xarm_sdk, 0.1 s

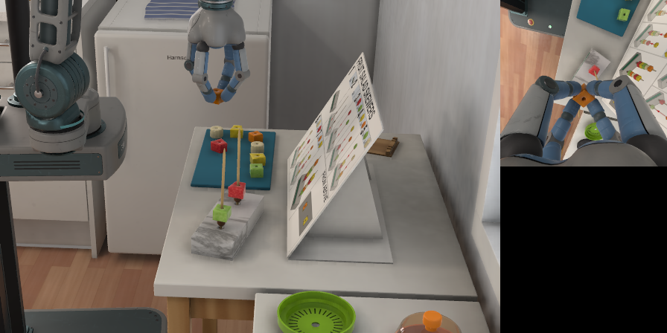R 375 -250 267, 0 0 -100, 84 -54 0, 19, tips 0 -18 157, 19 0 158, 0 20 158, -20 0 157. Base. Camera 337 -1705 810, 6 90 -43, 100 -6 2
arm.set_servo_cartesian([374.7, -250.4, 267.1, 180.0, -0.2, 57.2])
arm.set_gripper_position(103)
arm.move_thumb(0.0, -18.2, 157.5)
arm.move_index(19.4, 0.0, 157.7)
arm.move_middle(0.0, 20.3, 157.5)
arm.move_ring(-20.4, 0.0, 157.0)
base.move(0.0, 0.0, 0.0)

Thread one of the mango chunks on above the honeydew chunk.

arm.set_servo_cartesian([382.8, -306.6, 257.3, 179.6, 0.1, 62.5])
arm.set_gripper_position(24)
arm.move_thumb(0.0, -12.2, 154.6)
arm.move_index(11.0, 0.0, 154.2)
arm.move_middle(0.0, 11.6, 153.6)
arm.move_ring(-14.0, 0.0, 154.5)
